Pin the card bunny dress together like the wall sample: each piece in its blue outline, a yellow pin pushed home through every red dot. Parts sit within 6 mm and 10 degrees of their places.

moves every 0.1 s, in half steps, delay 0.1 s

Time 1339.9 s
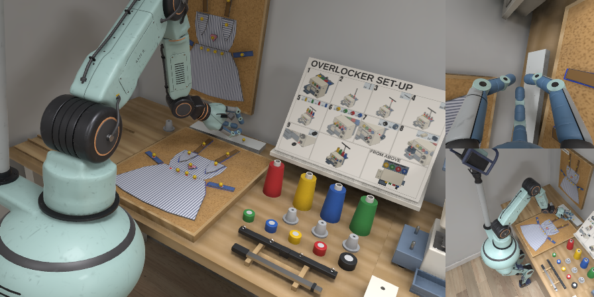C530 R523651557576548544451587490018t500483646i514509647m486509646e464541497

R505502504518518526500
R504502501518518526500
R504502501518518526500
R503502502515518527500
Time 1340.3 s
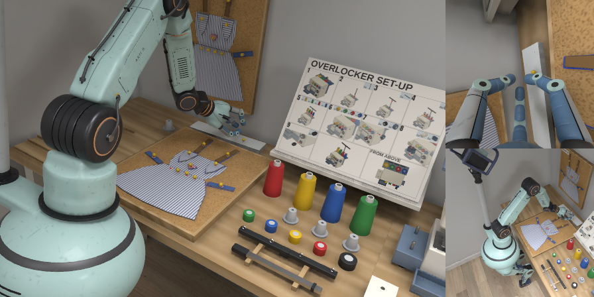C530 R524651558571557542434575509018t500483646i514509647m486509646e465538495

R503502502515520527500
R503502502516520525500
R505502504516520525500
R504502501513522525500
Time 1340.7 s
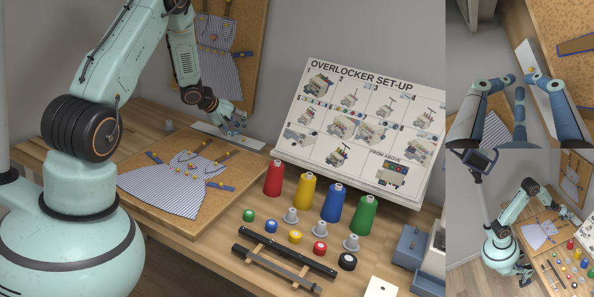C530 R524652558565566539424559528018t500483646i514509647m486509646e466537493

R504502501513524525500
R504502501512524524500
R504502501512524524500
R505502504513524523500
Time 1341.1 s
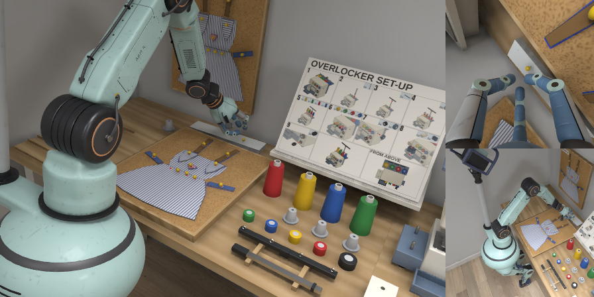C530 R525653558558574534422541547018t500483646i514509647m486509646e467536491

R503502502511524521500
R504502501510524523500
R504502501510526523500
R504504501510526523500
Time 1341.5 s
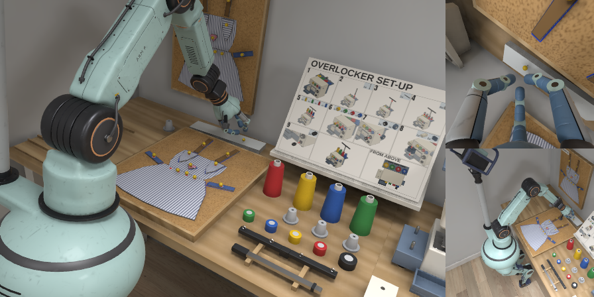C530 R526653559551580530427523564018t500483646i514509647m486509646e468536491

R503504502509528522500
R503502502509528522500
R503502502507528520500
R504504501507528520500
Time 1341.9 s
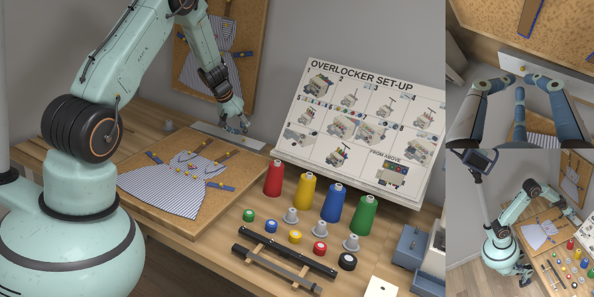C530 R527654559544586525439508579018t500483646i514509647m486509646e470537491

R504504501507528520500
R503502502507530520500
R503502502505530519500
R503504502504532521500
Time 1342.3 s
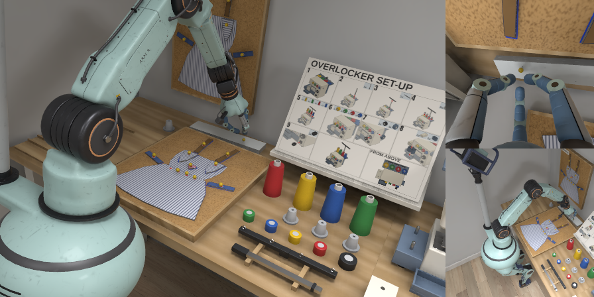C530 R527655560536591521458496591018t500483646i514509647m486509646e472539491

R503504502503532520500
R505502504504530518500
R503502502502530517500
R503504502501532518500
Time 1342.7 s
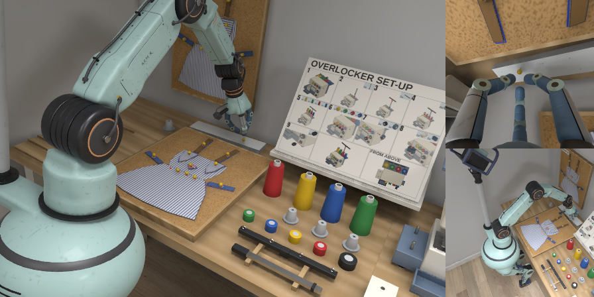C530 R528655560527595515481489598018t500483646i514509647m486509646e475542492

R505504504501532518500
R506502502501532516500
R504502501499532514500
R504502501499532514500
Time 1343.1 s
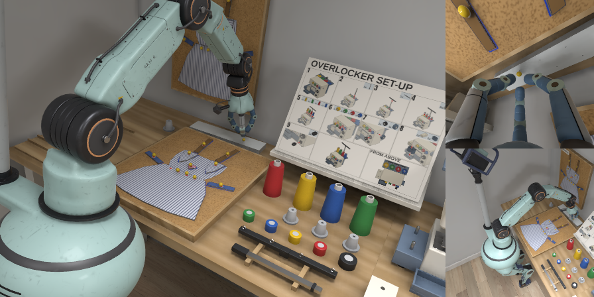C530 R529656560518598510507489599018t500483646i514509647m486509646e478546494

R505504504498532516500
R505502504496532515500
R506504502496532515500
R504504501495532514500
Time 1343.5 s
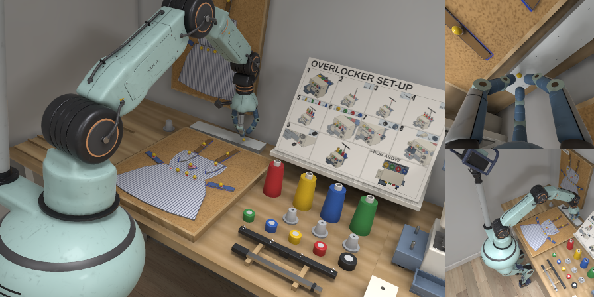C530 R529657561508600505532493594018t500483646i514509647m486509646e481551496

R504504501496532512500
R503502502495526509500
R503502502497520508500
R502500501499512504500
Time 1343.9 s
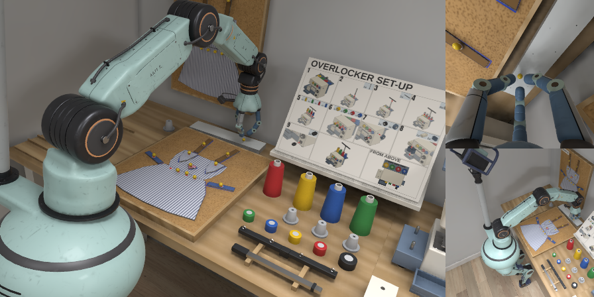C530 R530657561501600500551499586018t500483646i514509647m486509646e483557497

R500500500499504502500
hold
hold
hold
R502512501
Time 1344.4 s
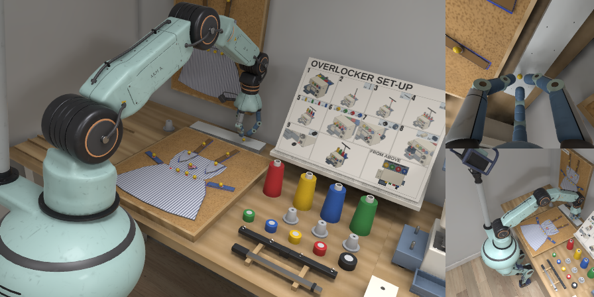C530 R530657561500600500552500585018t500483646i514509647m486509646e484557497

R502524501
R500528503
R500526503500498500500
R500516500
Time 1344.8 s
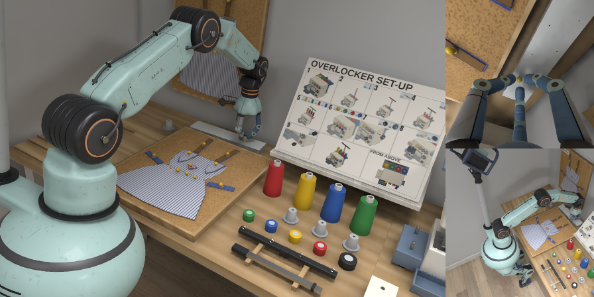C530 R530662561500600500552500585018t500483646i514509647m486509646e485561499

hold
hold
hold
Rt500505500i496497500m504497500
hold
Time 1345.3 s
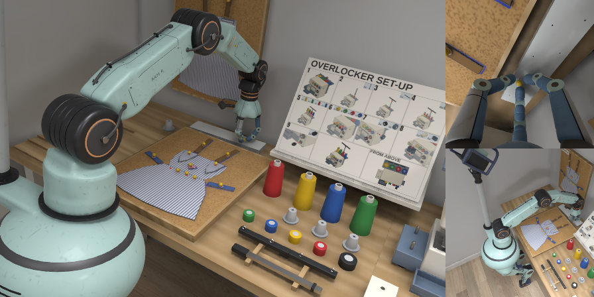C530 R530663561500600500551500586017t500483646i514509647m486509646e485561499

Rt500505500i496497500m504497500
Rt500505500i495497500m504497500
Rt500505500i495497500m504497500
Rt500502499i497498498m503498498
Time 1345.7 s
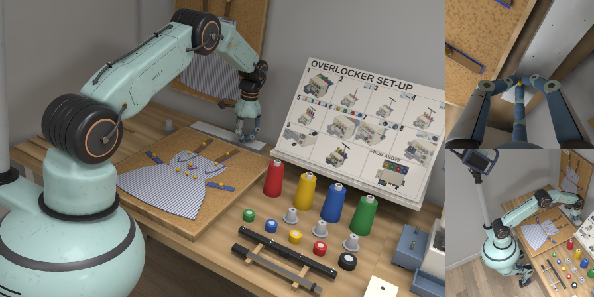C530 R530663561500600500551500586008t500489647i510506647m489506647e485561499

Rt500505497i493496495m508496495
Rt500508495i488493492m512493492
Rt500509494i488493492m512493492
Rt500509495
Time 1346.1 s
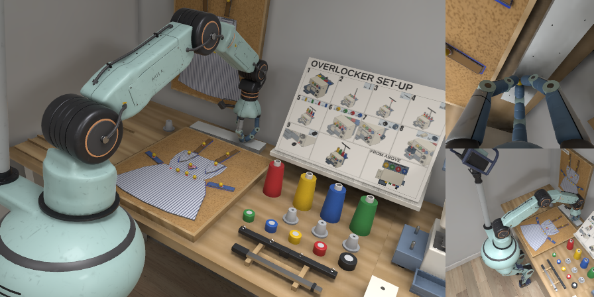C530 R530663561500600500551500586005t500490646i509505646m491505646e485561499

hold
Rm511495494
hold
hold
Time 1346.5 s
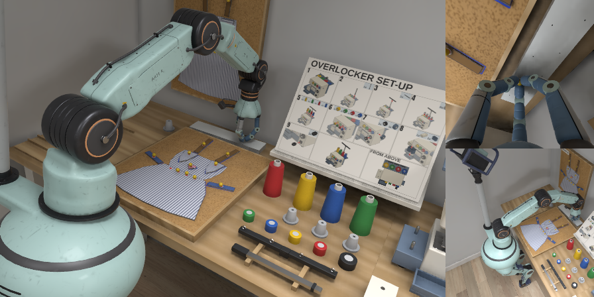C530 R530663561500600500551500586005t500490646i509505646m491505646e485561499

R500496500
R500492500
R500488500
R500482500
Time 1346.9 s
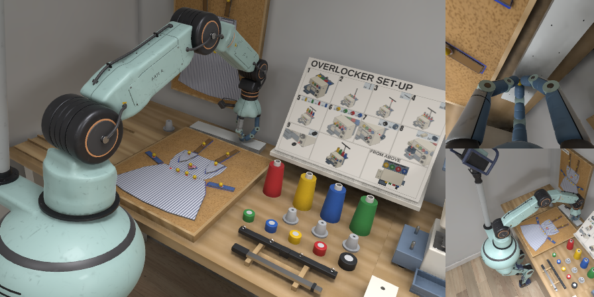C530 R530662561500600500551500586005t500490646i509505646m491505646e484560498

R500476500
R500476500
R500482500
R502490501
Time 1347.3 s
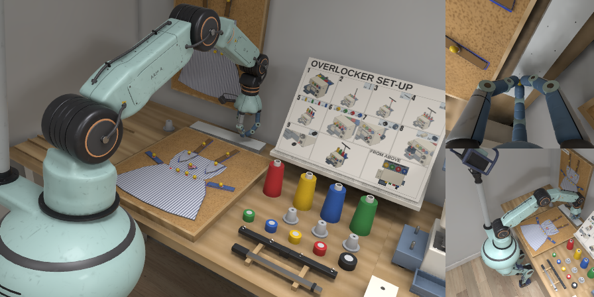C530 R530658561500600500551500586005t500490646i509505646m491505646e484557498

hold
R500498500
hold
hold
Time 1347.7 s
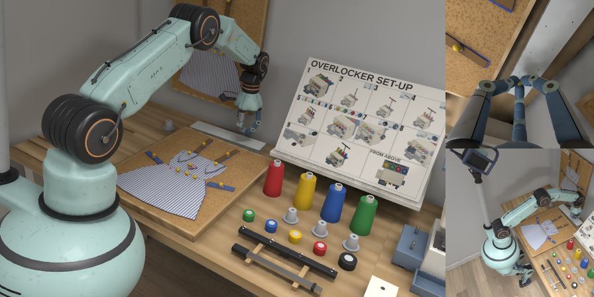C530 R530657561500600500551500586005t500490646i509505646m491505646e484557497

R484490485
R466480469
R445482450
R430494436
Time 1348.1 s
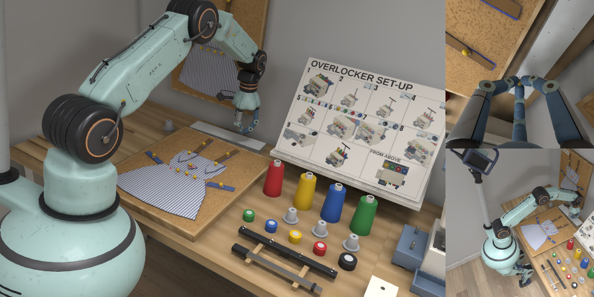C530 R525654557500600500551500586005t500490646i509505646m491505646e480547493

R424500429501500498500
R422500427
R422500427498500499500
R422502427
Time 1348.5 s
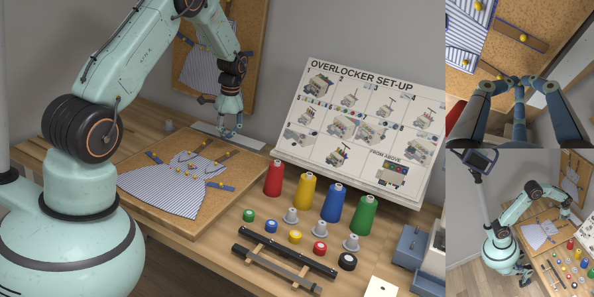C530 R509654541502600501551498586005t500490646i509505646m491505646e471532485

R424502429
R422500427
R422500427498500499500
R422502427
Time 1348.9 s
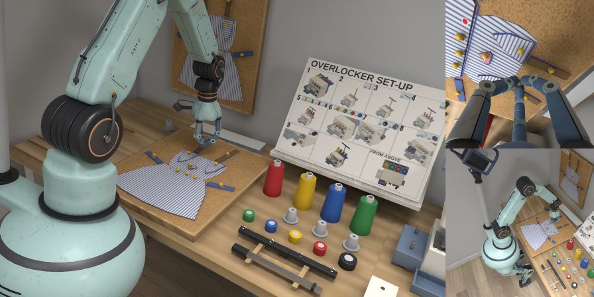C530 R492654526503600501551498586005t500490646i509505646m491505646e462522477

R422502427
R427500434500500500500
R442500448
R458500463
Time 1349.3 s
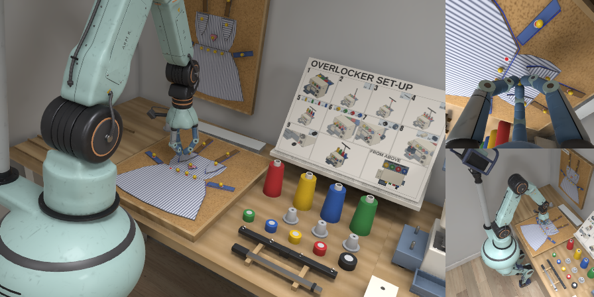C530 R476654511504600501551497586005t500490646i509505646m491505646e455516469

R480500480
R495500494
hold
hold
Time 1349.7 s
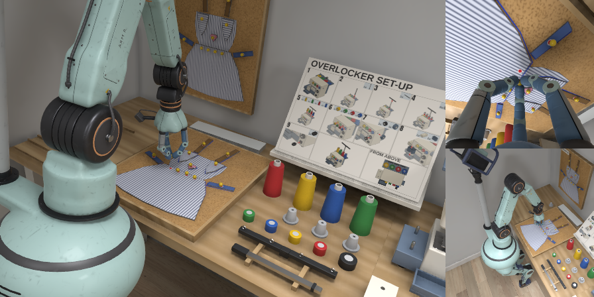C530 R472654507503600501551497586005t500490646i509505646m491505646e454515468

R500502503498502499500
R500504503
hold
hold
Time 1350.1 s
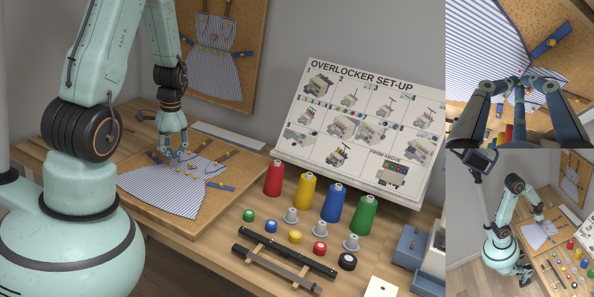C530 R472655507504600500552498585005t500490646i509505646m491505646e454515469

hold
R500534500
R500564500
R500550500
